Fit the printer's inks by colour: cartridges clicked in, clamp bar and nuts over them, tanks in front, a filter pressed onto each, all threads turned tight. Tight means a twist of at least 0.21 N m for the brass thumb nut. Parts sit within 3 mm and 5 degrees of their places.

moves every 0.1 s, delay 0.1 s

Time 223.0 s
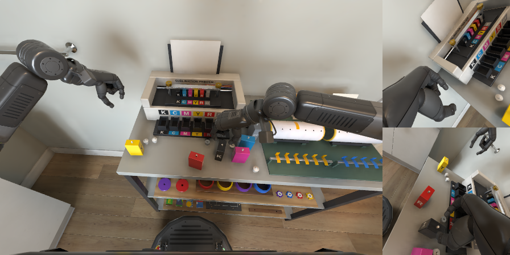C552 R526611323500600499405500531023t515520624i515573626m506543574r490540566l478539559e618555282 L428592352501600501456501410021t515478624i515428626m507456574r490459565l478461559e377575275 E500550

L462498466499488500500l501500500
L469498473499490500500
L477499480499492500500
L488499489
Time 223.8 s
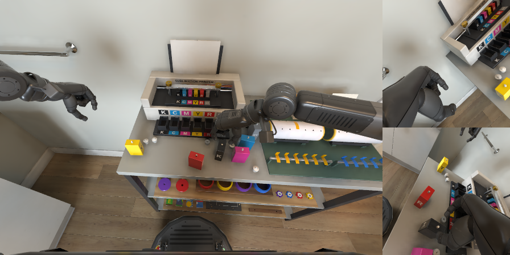C552 R526611323500600500405500532023t515520624i515573626m506543574r490540566l478539559e618555282 L412591338501600500473501404021t515478624i515428626m507456574r490460566l479461559e364565252 E500550

hold
hold
R502499499
hold
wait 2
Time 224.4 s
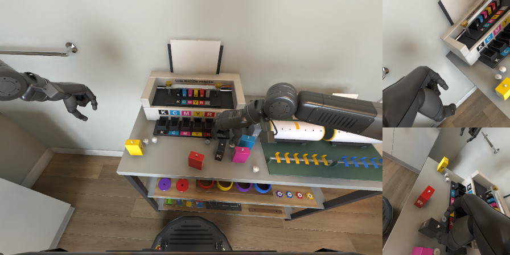C552 R526611323500600500405500531023t515520624i515573626m506543574r490540566l478539559e618555282 L412591338501600500473501404021t515478624i515428626m507456574r490460566l479461559e364565252 E500550

R501507500501498500500
R501515500501496499500
R502521500
R501522500500498500500
R501519499
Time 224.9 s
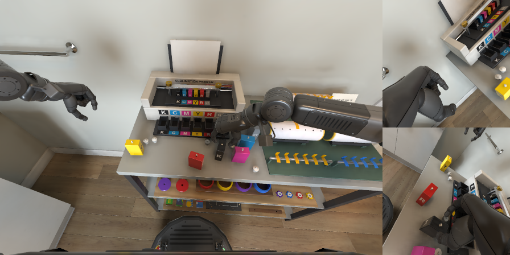C552 R526616323501600500404501528023t515520624i515573626m506543574r490540566l478539559e618557283 L412591338501600500473501404021t515478624i515428626m507456574r490460566l479461559e364565252 E500550

R501515499
R501508499
hold
hold
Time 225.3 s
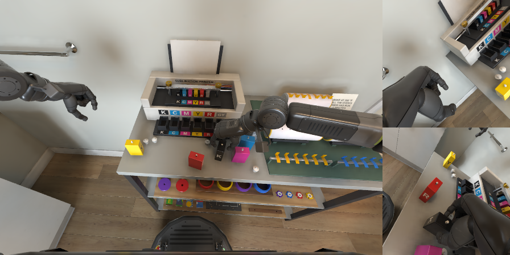C552 R527622323500600500404500527023t515520624i515573626m506543574r490540566l478539559e618560282 L412591338501600500473501404021t515478624i515428626m507456574r490460566l479461559e364565252 E500550

hold
R501499500t500503500i500497500
Rt500505500i500495500
Ri500495500
Rt500504500i500494500
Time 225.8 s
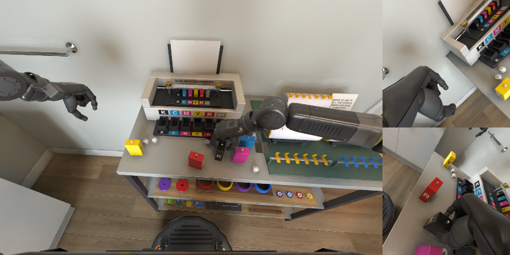C552 R527622323500600500404500527019t515523624i515570626m506543574r490540566l478539559e618560282 L412591338501600500473501404021t515478624i515428626m507456574r490460566l479461559e364565252 E500550

Rt500504500i500494500
Ri500494500
Rt500499500i500498499
Rt500506499i501492498m500500499r500500499
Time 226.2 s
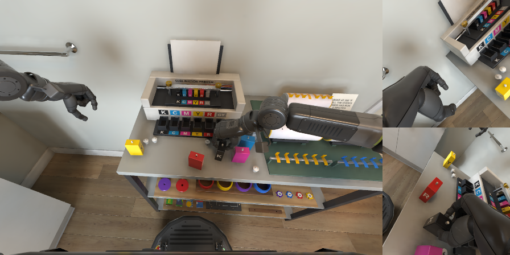C552 R527622323500600500404500528014t515526625i515566626m506543574r490540566l478539559e618560282 L412591338501600500473501404021t515478624i515428626m507456574r490460566l479461559e364565252 E500550

Rt501513497i502486496m500500497r500500497l501500497
Rt501518495i502483495
R500497499m500500497r500500497
R500487500500499500500t502519495i503483495m500500497r500500497l501501498
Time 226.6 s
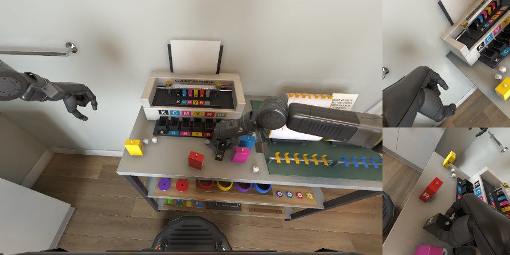C552 R527622323500600500404500528013t515527624i515564625m507544572r490540563l479539557e618560282 L412591338501600500473501404021t515478624i515428626m507456574r490460566l479461559e364565252 E500550

R498475501500498500500m500500497l501501498e499487503
R487470509500497500500m500500497r500500497l500500498 L501499499
R472472517500495500500m500500497r500500497l500500498
R458481526500494500500 L501500500
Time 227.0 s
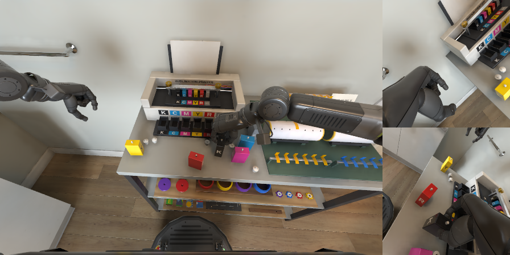C551 R523614326500600500403500525012t515527624i516565626m507544568r490540560l479540554e616557284 L412592338501600500473501404021t515478624i515428626m507456574r490460566l479461559e364565252 E500550

R451489530500494500500t502517495i502482494m500500497r500501497l500501498
R448495532500494500500e448500540
R447496532501495500500m500500497l500501498e445501536
R448496532501494500500e444500531
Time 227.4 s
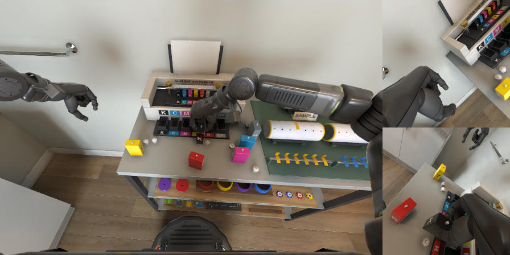C552 R504610337501600500401501516012t515527624i516565626m507544565r491541557l479541552e600556299 L413592338501600500473500404021t515478624i515428626m507456574r490460566l479461559e364566252 E500550

R448496532501494501500m500501498r499501499l500501499
R448496532501494501500
R449497531501494500500
R450496531501494500500r500502499
